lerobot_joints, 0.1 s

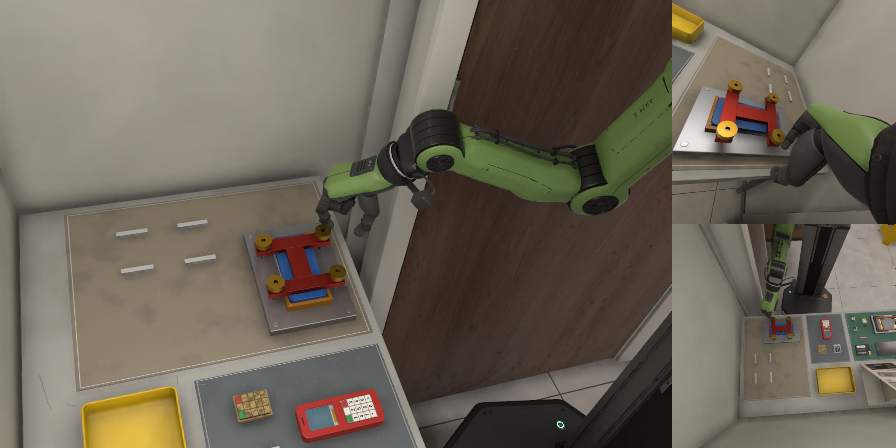R joints 3 12 111 -79 20, 494 -242 880, 0 0 -100, 96 -30 0, 19, tips 15 21 124, 15 68 125, 6 43 74, -10 40 66. Torso joints 773. Base. Camera 670 477 1706, -15 -65 -74, -99 10 11
{"j1.pos": 3.5, "j2.pos": 12.1, "j3.pos": 111.0, "j4.pos": -79.2, "j5.pos": 20.3, "grip.pos": 20, "thumb_x.pos": 15.2, "thumb_y.pos": 21.4, "thumb_z.pos": 124.1, "index_x.pos": 14.6, "index_y.pos": 68.3, "index_z.pos": 124.8, "middle_x.pos": 6.4, "middle_y.pos": 43.5, "middle_z.pos": 74.1, "ring_x.pos": -9.9, "ring_y.pos": 40.3, "ring_z.pos": 65.9, "t1.pos": 772.9, "forward.pos": 0.0, "left.pos": 0.0, "turn_left.pos": 0.0}

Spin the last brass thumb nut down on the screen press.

{"j1.pos": 2.3, "j2.pos": 11.0, "j3.pos": 112.5, "j4.pos": -79.2, "j5.pos": 18.5, "grip.pos": 18, "thumb_x.pos": 15.3, "thumb_y.pos": 22.4, "thumb_z.pos": 124.1, "index_x.pos": 15.6, "index_y.pos": 66.1, "index_z.pos": 124.3, "middle_x.pos": 6.2, "middle_y.pos": 43.6, "middle_z.pos": 74.5, "ring_x.pos": -9.9, "ring_y.pos": 40.1, "ring_z.pos": 65.7, "t1.pos": 772.9, "forward.pos": 0.1, "left.pos": 0.0, "turn_left.pos": 0.0}
